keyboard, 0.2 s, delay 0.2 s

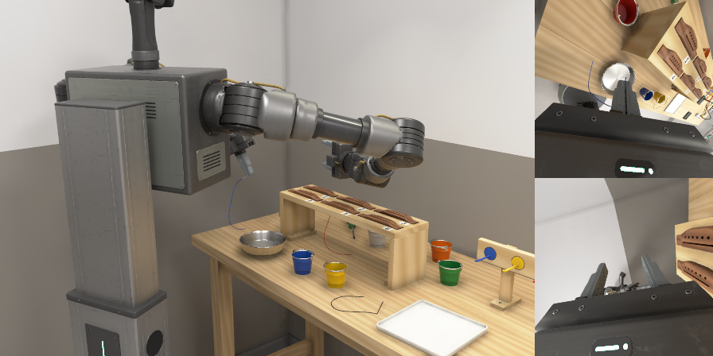R 179 420 1808, -41 0 91, 0 100 0, 60. L -71 488 1859, 40 90 -15, 77 -42 -48, 0. Base. Camera 726, -1 27 96, 100 2 0

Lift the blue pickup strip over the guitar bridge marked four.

R> a1 r1 L> d8 r51 k6 q2 l11 x1
